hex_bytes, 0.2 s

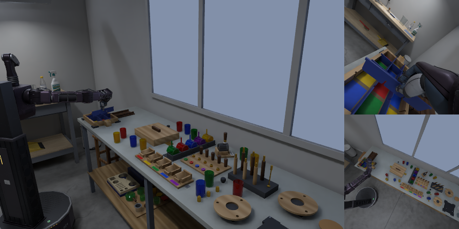R -614 616 2068, -6 100 7, -59 -9 80, 0, tips 12 35 104, 20 44 106, 5 45 105, -8 33 49, -17 30 48. Base. Camera 732, -1 31 95, 100 2 0

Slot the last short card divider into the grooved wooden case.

800800800800800800FFF8008008008008008008008008008008008008008008007677F182B
